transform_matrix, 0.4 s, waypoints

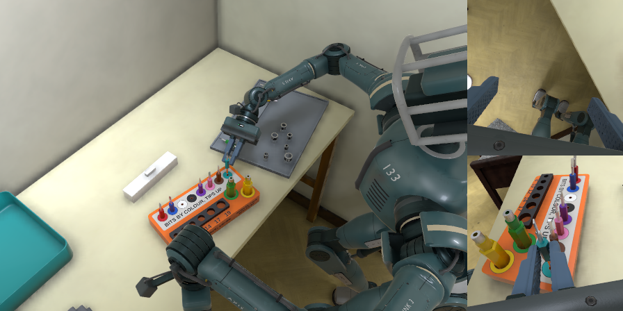R 502 -146 94, 28 82 -49, 95 -33 0, 13. L 490 352 251, 0 0 -100, 26 -97 0, 110. Base. Camera 384 666 1060, 8 -65 -76, -99 -13 1
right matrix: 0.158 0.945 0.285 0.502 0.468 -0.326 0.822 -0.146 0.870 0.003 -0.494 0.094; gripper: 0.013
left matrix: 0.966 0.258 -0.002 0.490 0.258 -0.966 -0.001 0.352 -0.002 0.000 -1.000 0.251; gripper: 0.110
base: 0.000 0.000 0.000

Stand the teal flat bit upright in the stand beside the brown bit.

right matrix: 0.157 0.946 0.285 0.501 0.470 -0.326 0.821 -0.145 0.869 0.005 -0.495 0.090; gripper: 0.001
left matrix: 0.966 0.258 -0.002 0.490 0.258 -0.966 -0.001 0.351 -0.002 0.000 -1.000 0.251
